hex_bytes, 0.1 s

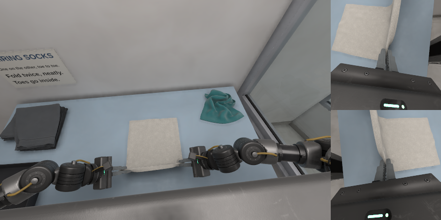R 73 680 178, -63 76 13, -10 -24 96, 4. L -179 679 148, 59 77 26, 10 24 -96, 4. Base. Head -6 56. Camera 1623, 0 83 56, 100 0 0

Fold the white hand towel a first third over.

7ED80181381C7E6820FFF7ED7F48207E07FC7E9F88800800800800800
